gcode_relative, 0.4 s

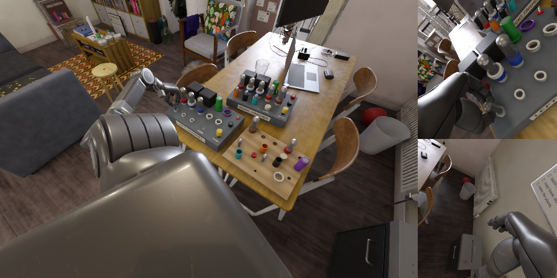R 551 -232 1336, 0 0 -100, 100 0 0, 96, tips 15 -12 123, 21 106 124, 4 106 125, -13 107 122, -28 104 102. L 223 709 858, 2 3 -100, -98 -17 -3, 11, tips 15 -33 123, 23 -60 125, 6 -59 124, -10 -43 56, -22 -42 51. Base. Head 58 54. Camera 28 59 1452, 31 49 -81, 85 -53 0

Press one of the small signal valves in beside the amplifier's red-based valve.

T1 G91 G1 X1.3 Y3.0 Z0.0 A-0.1 B0.1 C0.0 S96.0
T2 G91 G1 X3.9 Y1.9 Z13.6 A0.6 B-0.9 C0.0 S13.1
T2 M100 (thumb) -4.4 32.2 13.9
T2 M100 (index) 3.1 -15.0 5.8
T2 M100 (middle) 0.7 -15.9 7.1
